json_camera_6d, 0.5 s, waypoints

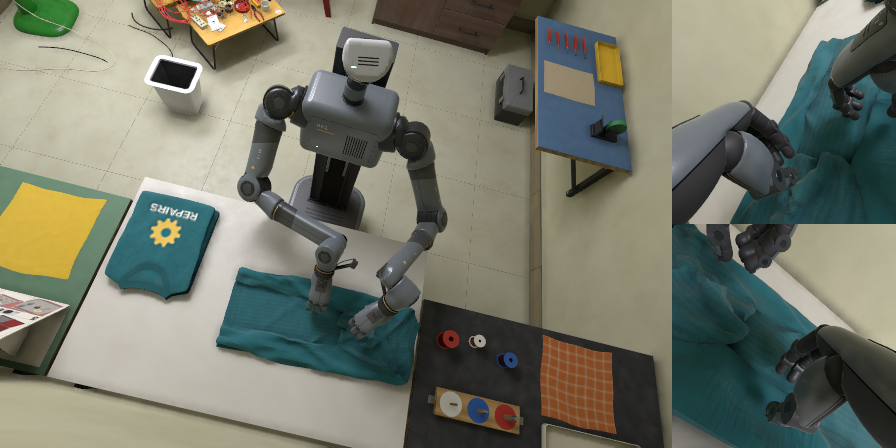R -51 260 1284, -12 40 91, -21 89 -41, 35, tips 16 21 123, 26 73 125, 6 72 125, -15 72 121. L 72 317 1201, -18 42 89, 77 -50 39, 11, tips 17 -33 123, 25 -61 124, 6 -60 125, -14 -61 121. Base. Camera 1324, 13 -38 -92
{"right": {"position": [-0.051, 0.260, 1.284], "rotation": [0.969, 0.244, 0.025, -0.212, 0.885, -0.413], "gripper": 0.035, "thumb": [0.016, 0.021, 0.123], "index": [0.026, 0.073, 0.125], "middle": [0.006, 0.072, 0.125], "ring": [-0.015, 0.072, 0.121]}, "left": {"position": [0.072, 0.317, 1.201], "rotation": [-0.607, -0.758, 0.239, 0.775, -0.496, 0.392], "gripper": 0.011, "thumb": [0.017, -0.033, 0.123], "index": [0.025, -0.061, 0.124], "middle": [0.006, -0.060, 0.125], "ring": [-0.014, -0.061, 0.121]}, "base": [0.000, 0.000, 0.000]}

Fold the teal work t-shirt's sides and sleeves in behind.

{"right": {"position": [-0.053, 0.267, 1.302], "rotation": [0.970, 0.244, 0.024, -0.212, 0.886, -0.413], "gripper": 0.035, "thumb": [0.017, 0.022, 0.123], "index": [0.026, 0.073, 0.126], "middle": [0.006, 0.072, 0.125], "ring": [-0.015, 0.073, 0.121]}, "left": {"position": [0.072, 0.317, 1.201], "rotation": [-0.607, -0.758, 0.239, 0.775, -0.496, 0.392], "gripper": 0.011, "thumb": [0.017, -0.034, 0.123], "index": [0.025, -0.061, 0.124], "middle": [0.006, -0.061, 0.124], "ring": [-0.014, -0.061, 0.121]}, "base": [0.000, 0.000, 0.000]}
